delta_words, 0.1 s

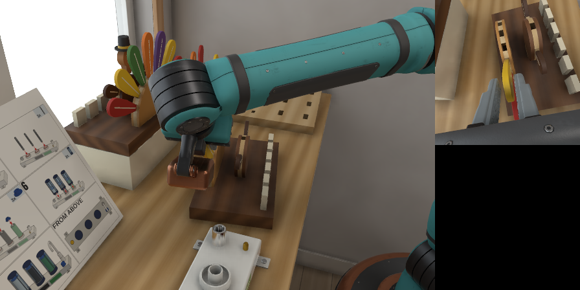R -12 386 654, 12 72 68, 98 0 -17, 20. Base. Camera 554, 1 51 86, 100 -3 0

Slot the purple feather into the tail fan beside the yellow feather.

R left 3 up 25 near 22 B500500500
